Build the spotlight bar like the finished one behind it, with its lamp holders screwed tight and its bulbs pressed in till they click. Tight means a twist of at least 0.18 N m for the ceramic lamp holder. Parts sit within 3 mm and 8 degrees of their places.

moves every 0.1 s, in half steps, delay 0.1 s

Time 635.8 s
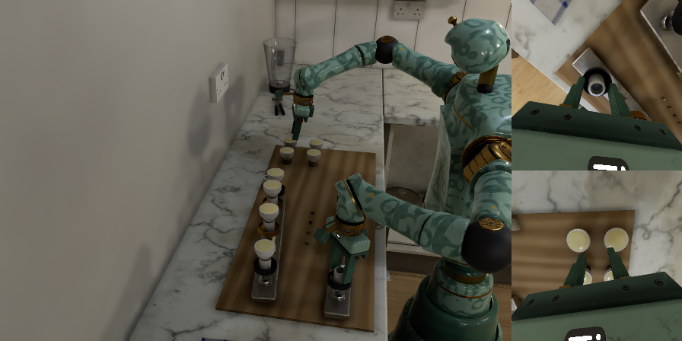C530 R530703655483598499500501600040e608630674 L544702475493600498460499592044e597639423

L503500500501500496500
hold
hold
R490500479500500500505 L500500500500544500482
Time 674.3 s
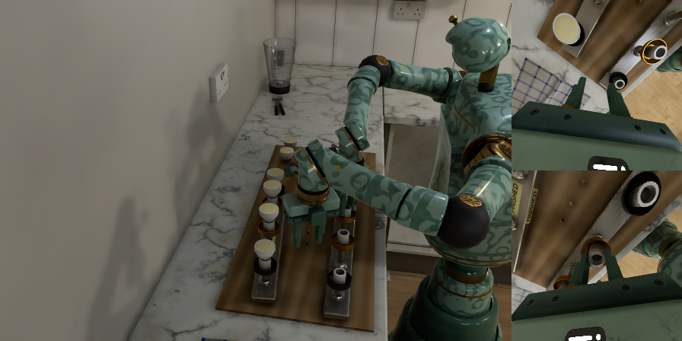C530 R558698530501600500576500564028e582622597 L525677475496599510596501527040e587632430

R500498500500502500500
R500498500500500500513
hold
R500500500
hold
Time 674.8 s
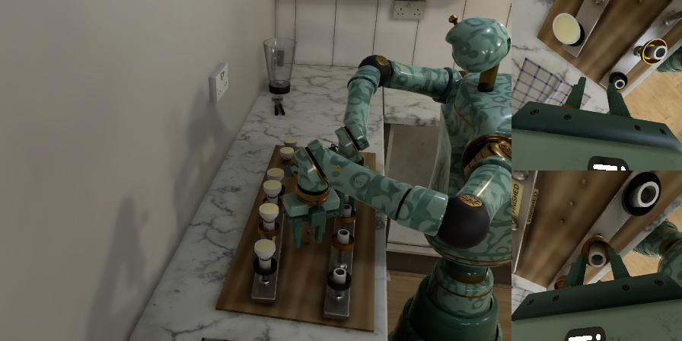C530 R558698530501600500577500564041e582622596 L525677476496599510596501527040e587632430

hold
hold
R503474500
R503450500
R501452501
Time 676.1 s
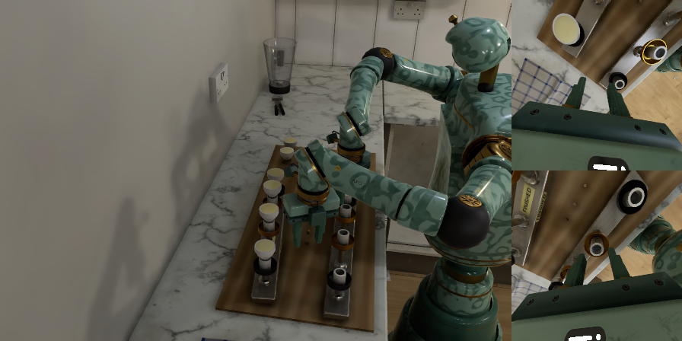C530 R558688530501600500577499564041e583617597 L525677476496599510596501527040e587632430

B500460500
B500450500
B499445500
B499444500
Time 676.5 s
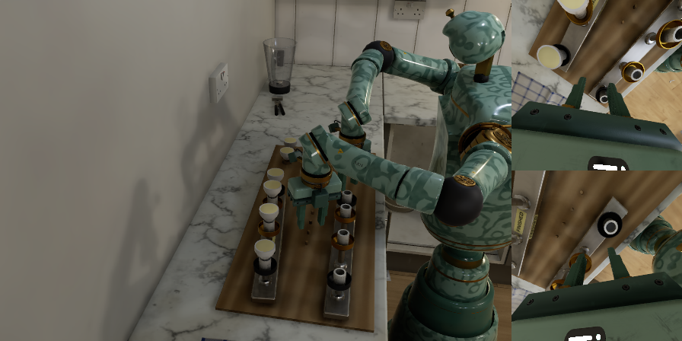C530 R562688550501600500577499564041e587617613 L529677495496599510596501527040e591632446

B500447500
B500454500
B500464499
B500477499
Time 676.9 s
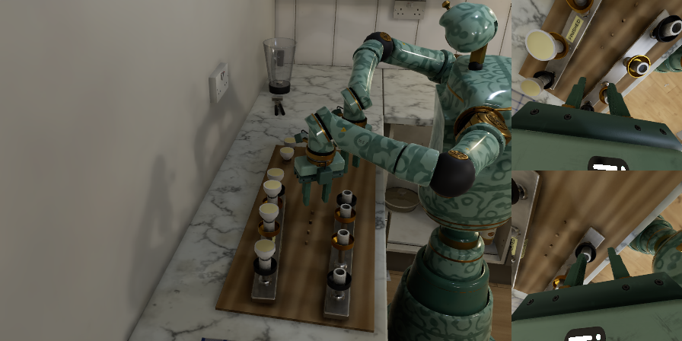C530 R567688572501600499577500564041e592617636 L533677517496599510596501527040e596632469

B500491500
R500500494
hold
hold
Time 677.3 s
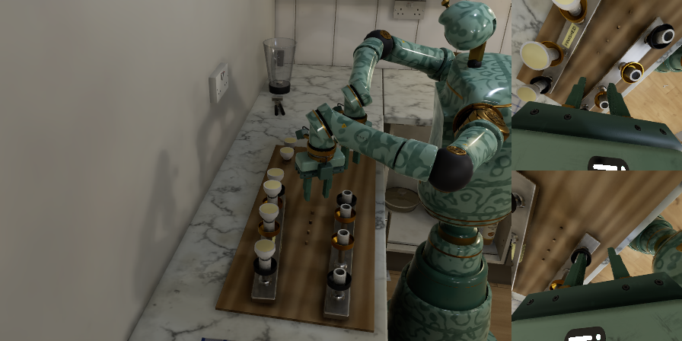C530 R568688575501600500577500564041e593617642 L534677520496599510596501527040e597632475

hold
hold
hold
hold
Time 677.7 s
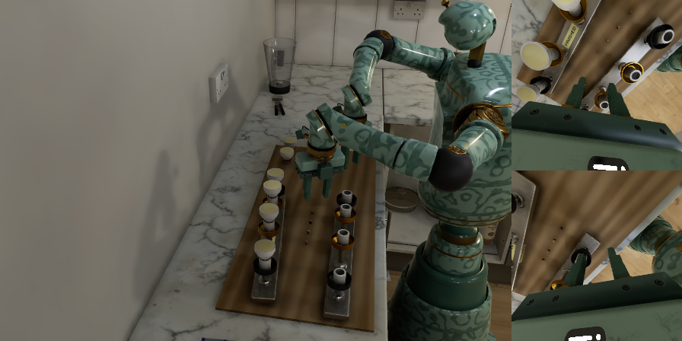C530 R568688575501600500577500564041e593617642 L534677521496599510596501527040e597632475

hold
hold
R496488521501496501500 L503500525500500500526
R490480546503492503500 L507504551501498501500
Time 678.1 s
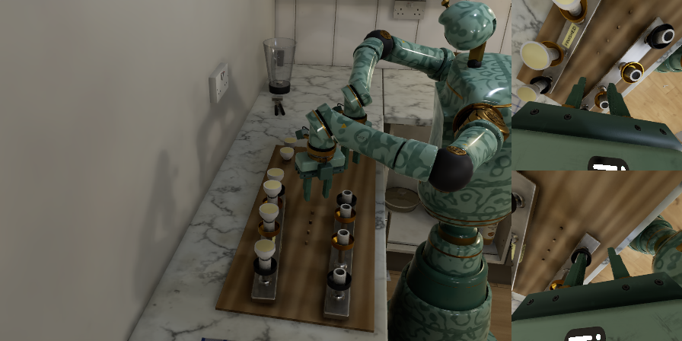C530 R568688576501600500576499564041e593617642 L534677521496599510596501527040e597632475

R485480571503488503500 L509504575503498500500
R481482587504486504500 L512504589503498500500
R480486597506484506500 L512506597504498501500
R478488601506484506500 L512508600
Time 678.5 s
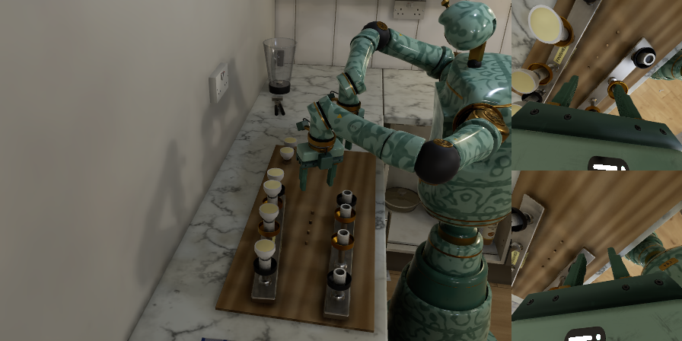C530 R563683592497600502570500571041e593613654 L536679539495599512596501528066e591630479

R477490602506484506500 L514508602504498501500
R476490604506484506500 L512506603504498501500e459478552
R476490604506484506500 L512506603504498501500
R477490602506484506500 L512506603506498503500
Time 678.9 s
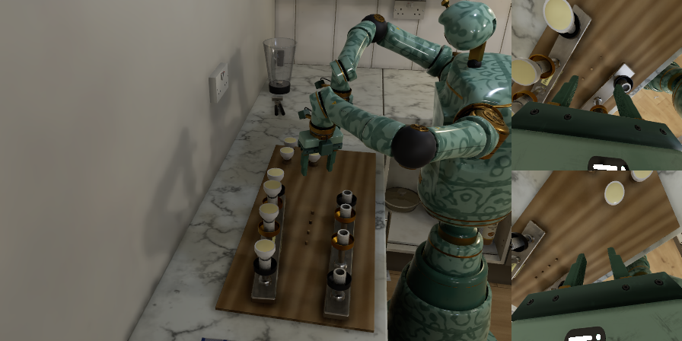C530 R558681615492600505560501580041e595612673 L539680561494599514596501529066e582626490

R477492602506484506500 L512508603
R477492602506484506500 L511506602504498501500
R477490602504484507500 L511506602504498501500
R477490602504484507500 L512506603506498503500
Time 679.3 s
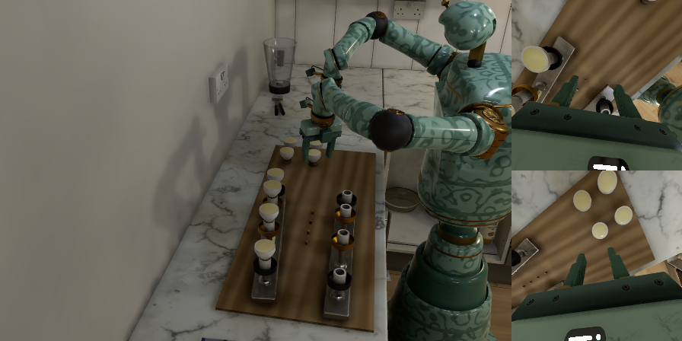C530 R552679638486599507549501587041e601614691 L542682584494598517595501531066e573624505

R477490602504484507500 L512506603506498503500
R477490600504484507500 L511508602504498501500
R477492600504484507500 L511508602504498501500
R477492602504484507500 L512506603506498503500
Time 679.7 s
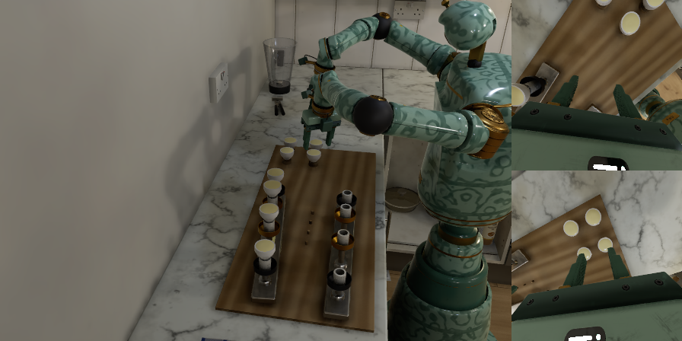C530 R546677660480598507537501593041e609619706 L544684607493598520595501532066e566623523

R477492602504484507500 L512506603506498503500e494502588
R478494598502484507500 L509506603506498503500e499502591
R481496587502486507500 L509506603506498503500e502508593
R483500573503488506500 L509508603504498501500e511512593
